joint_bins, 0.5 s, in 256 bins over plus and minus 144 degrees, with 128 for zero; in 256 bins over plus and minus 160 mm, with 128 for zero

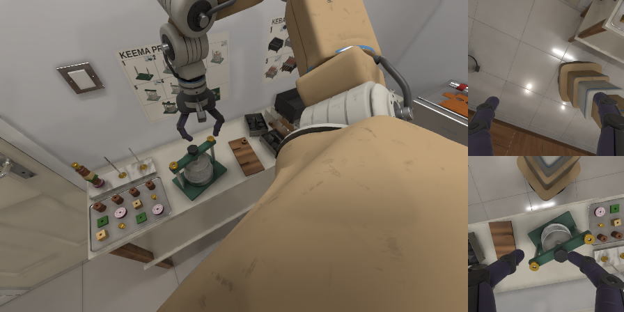R joints 133 44 -122 123 -73 24 115, 329 -304 313, 1 0 -100, 65 76 1, 59, tips 0 -38 146, 0 38 147. L joints -23 140 17 110 -57 36 -131, 345 418 345, 0 0 -100, 0 -100 0, 126, tips 0 75 146, 0 -74 147. Torso joints 647. Base. Head -56 52. Camera 56 -62 660, 34 -51 -79, -83 -56 0

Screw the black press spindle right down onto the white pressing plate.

128 128 128 128 128 128 128 120 128 128 128 128 128 128 128 128 128 128 128 128 128 255 128 128 128 128 128 128 128 128 128 128 128 128
